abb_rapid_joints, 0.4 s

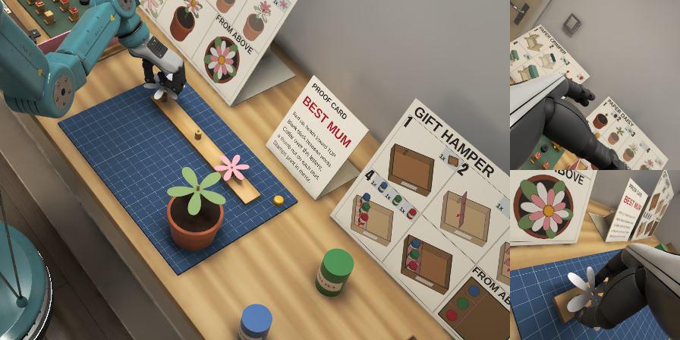R joints 19 8 -21 75 -26 -91 94, 454 -293 60, 0 -3 -100, 25 -97 3, 23, tips 15 19 124, 15 70 126, 6 43 73. L joints -19 18 -18 131 8 -19 91, 390 87 330, 46 -88 -6, -88 -47 3, 96, tips 15 12 123, 21 -106 124, 4 -106 125. Torso joints 466. Base. Camera -406 -970 1236, 55 27 -79, 58 -80 12
T_ROB_R: MoveAbsJ [19.0,7.7,-21.3,74.9,-25.8,-91.3,93.7], vmax, fine, tool0;
T_ROB_R: g_MoveTo 22.8;
T_ROB_R: Set_thumb [15.3,18.7,124.1];
T_ROB_R: Set_index [15.2,69.8,125.6];
T_ROB_R: Set_middle [6.2,43.3,72.7];
T_ROB_L: MoveAbsJ [-18.7,18.3,-17.7,130.7,7.8,-18.9,91.5], vmax, fine, tool0;
T_ROB_L: g_MoveTo 96.0;
T_ROB_L: Set_thumb [15.1,11.9,123.1];
T_ROB_L: Set_index [21.2,-105.6,124.3];
T_ROB_L: Set_middle [4.1,-106.2,125.3];
Set_torso [466.3];
Set_base [0.0,0.0,0.0];

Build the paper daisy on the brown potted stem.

T_ROB_R: MoveAbsJ [8.9,17.5,-16.2,97.4,-20.6,-99.3,87.2], vmax, fine, tool0;
T_ROB_R: g_MoveTo 19.9;
T_ROB_R: Set_thumb [15.3,20.9,124.3];
T_ROB_R: Set_index [15.8,67.7,124.6];
T_ROB_R: Set_middle [6.1,43.5,73.3];
T_ROB_L: MoveAbsJ [-18.7,18.3,-17.7,130.6,7.8,-18.8,91.5], vmax, fine, tool0;
